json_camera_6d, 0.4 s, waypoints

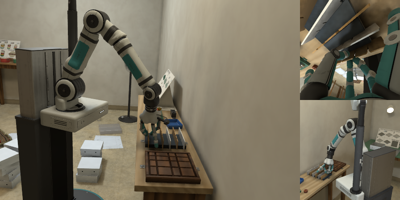R -7 173 1226, -7 85 52, -100 -6 -5, 13, tips 0 -14 147, 112 -36 129, 9 11 147, -9 11 147, -112 -36 129. Base. Camera 551, 7 -96 -27
{"arm": {"position": [-0.007, 0.173, 1.226], "rotation": [0.014, 0.525, -0.851, -0.997, -0.056, -0.051], "gripper": 0.013, "thumb": [0.000, -0.014, 0.147], "index": [0.112, -0.036, 0.129], "middle": [0.009, 0.011, 0.147], "ring": [-0.009, 0.011, 0.147], "little": [-0.112, -0.036, 0.129]}, "base": [0.000, 0.000, 0.000]}

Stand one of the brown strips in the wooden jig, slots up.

{"arm": {"position": [-0.007, 0.177, 1.227], "rotation": [0.015, 0.524, -0.852, -0.997, -0.053, -0.050], "gripper": 0.011, "thumb": [0.000, -0.011, 0.146], "index": [0.112, -0.036, 0.129], "middle": [0.007, 0.009, 0.145], "ring": [-0.007, 0.009, 0.145], "little": [-0.112, -0.036, 0.129]}, "base": [0.000, 0.000, 0.000]}
